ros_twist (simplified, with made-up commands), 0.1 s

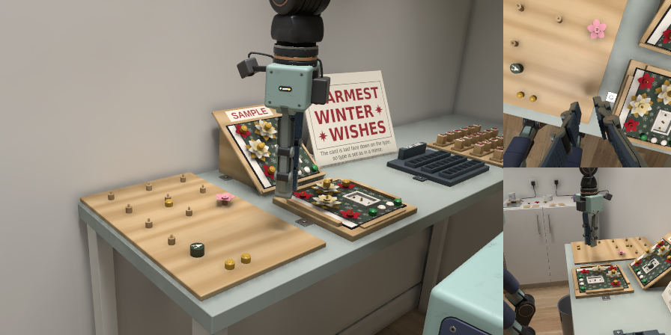R 455 -117 93, 0 0 -100, 46 -89 0, 25. Base. Camera 1 422 363, 66 -67 -34, -70 -71 4

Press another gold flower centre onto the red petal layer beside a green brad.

twist: {linear: {x: -0.067, y: 0.251, z: -0.043}, angular: {x: 0.02, y: 0.08, z: 0.94}}
gripper: {position: 0.025}
cmd_vel: {linear: {x: 0.000, y: 0.000}, angular: {z: 0.00}}
